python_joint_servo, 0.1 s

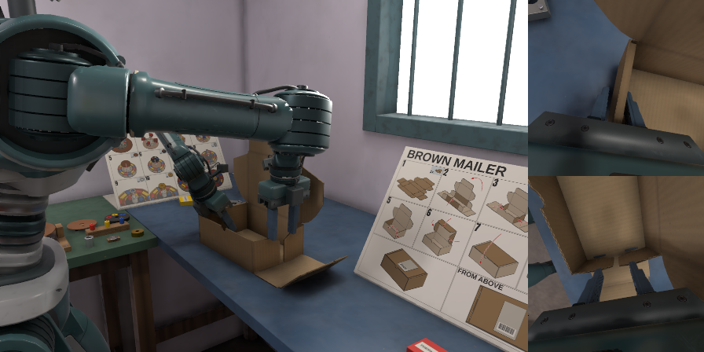R joints 81 14 -101 80 86 -72 -34, 477 -8 86, -1 8 -100, 98 19 0, 47. L joints 82 47 -124 116 29 -63 108, 440 226 27, 50 11 -86, 20 -98 -1, 26. Torso joints 442. Base. Camera 29 -802 451, 44 86 -25, 89 -46 -2
right.servo_j([1.416, 0.240, -1.756, 1.389, 1.505, -1.264, -0.600])
right.gripper.move(0.047)
left.servo_j([1.428, 0.815, -2.172, 2.018, 0.510, -1.093, 1.880])
left.gripper.move(0.026)
torso.move(0.442)
base.move(0.000, 0.000, 0.000)

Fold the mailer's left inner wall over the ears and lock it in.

right.servo_j([1.411, 0.234, -1.759, 1.380, 1.507, -1.265, -0.603])
left.servo_j([1.400, 0.752, -2.192, 1.973, 0.492, -1.183, 1.878])
torso.move(0.441)
